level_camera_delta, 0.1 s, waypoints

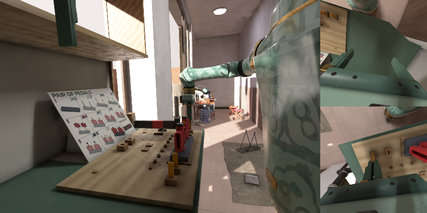R 142 179 864, 0 100 0, -29 0 -96, 4. L -126 -63 164, 0 100 0, -24 0 -97, 110. Base. Camera 1078, -1 13 99, 100 5 0

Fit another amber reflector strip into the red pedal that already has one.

R493467477500501500496 L500500500 B500500500
